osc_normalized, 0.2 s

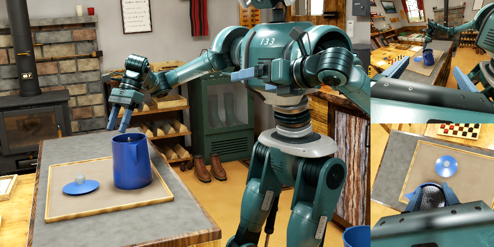R 549 -149 196, 48 15 -87, 29 -96 -1, 50. L 349 291 360, 23 -95 -21, -93 -16 -32, 110. Base. Camera 956 1094 525, -45 -86 -25, -88 48 -7

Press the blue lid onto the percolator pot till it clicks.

[0.249, -0.066, -0.028, -0.012, 0.049, -0.054, 0.10, 0.000, 0.000, 0.000, 0.000, 0.000, 0.000, -1.00, 0.000, 0.000, 0.000]
